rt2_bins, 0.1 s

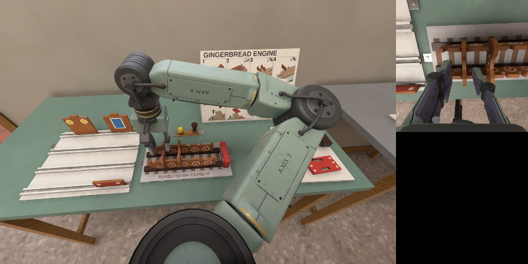R 543 92 100, 0 0 -100, -5 -100 0, 34. Base. Head -5 48. Camera 234 -7 500, 67 -6 -74, -8 -100 0

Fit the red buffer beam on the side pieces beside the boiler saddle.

0 125 135 128 128 128 112 112 128 128 128 128 128
